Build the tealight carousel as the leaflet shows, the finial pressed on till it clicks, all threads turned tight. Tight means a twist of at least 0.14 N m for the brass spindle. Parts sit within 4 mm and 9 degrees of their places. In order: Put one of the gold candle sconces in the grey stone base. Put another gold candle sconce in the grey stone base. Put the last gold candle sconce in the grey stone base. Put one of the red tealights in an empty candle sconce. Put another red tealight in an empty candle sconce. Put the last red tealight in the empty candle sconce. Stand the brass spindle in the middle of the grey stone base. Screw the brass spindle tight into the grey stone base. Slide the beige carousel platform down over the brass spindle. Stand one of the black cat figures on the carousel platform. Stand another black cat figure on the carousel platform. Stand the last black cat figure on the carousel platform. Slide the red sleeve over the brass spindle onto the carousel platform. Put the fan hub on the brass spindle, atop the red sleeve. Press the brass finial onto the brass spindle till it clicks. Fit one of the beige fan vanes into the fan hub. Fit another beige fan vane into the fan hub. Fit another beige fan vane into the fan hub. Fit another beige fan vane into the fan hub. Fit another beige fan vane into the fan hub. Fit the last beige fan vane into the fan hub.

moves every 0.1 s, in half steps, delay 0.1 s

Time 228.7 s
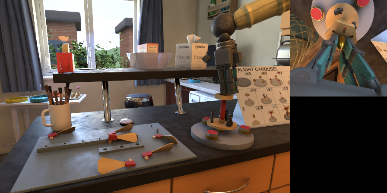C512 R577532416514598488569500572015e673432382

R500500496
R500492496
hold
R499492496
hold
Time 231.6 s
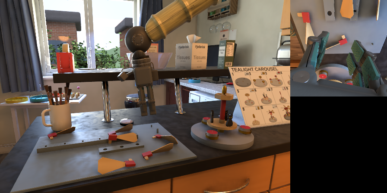C512 R498547404516599504495497600050e593428394

R406536485503472501500
R427528488503476501500
R450520492503484501500
R471510496503492501500
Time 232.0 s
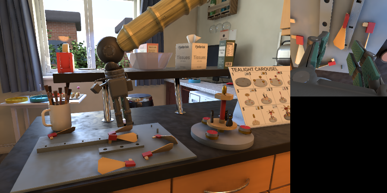C512 R478555400515598509475495597050e573435392

hold
hold
hold
R500500500
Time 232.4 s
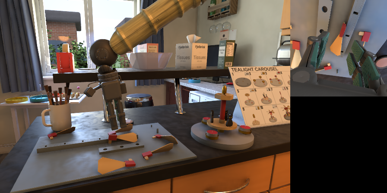C512 R475557400515598510471494596050e569436392

hold
R500502500
hold
hold
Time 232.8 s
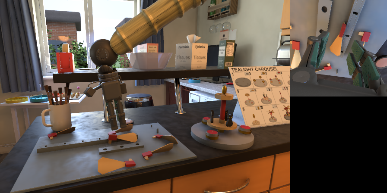C512 R475557400514598510471494596050e569436392

hold
R499514503500500500466
R500530504498500501500
R500540504
